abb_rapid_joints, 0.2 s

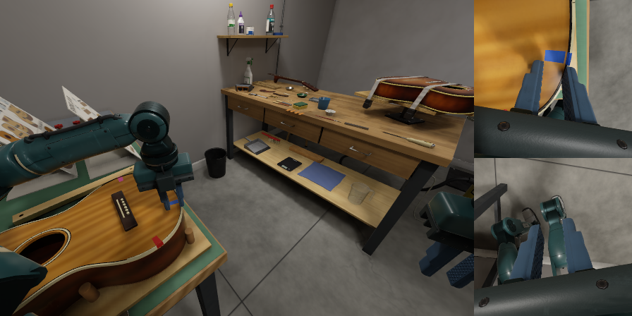R joints 93 60 -72 130 -76 104 -98, 330 -220 165, 1 0 -100, -18 -98 0, 22. L joints 78 67 -67 125 93 -102 -84, 360 268 115, 0 -1 -100, 62 -78 1, 22. Torso joints 365. Base. Camera 113 27 452, 79 26 -55, 31 -95 0
T_ROB_R: MoveAbsJ [92.9,60.2,-72.4,130.1,-76.4,104.3,-98.0], vmax, fine, tool0;
T_ROB_R: g_MoveTo 21.9;
T_ROB_L: MoveAbsJ [77.8,67.0,-67.1,125.3,93.0,-101.9,-83.8], vmax, fine, tool0;
T_ROB_L: g_MoveTo 21.5;
Set_torso [364.9];
Set_base [0.0,0.0,0.0];

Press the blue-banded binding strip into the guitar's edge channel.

T_ROB_R: MoveAbsJ [92.9,60.1,-72.4,130.0,-76.3,104.3,-98.0], vmax, fine, tool0;
T_ROB_L: MoveAbsJ [78.0,66.6,-67.1,125.0,93.3,-102.4,-83.7], vmax, fine, tool0;
T_ROB_L: g_MoveTo 21.9;
Set_base [0.2,-0.1,0.0];
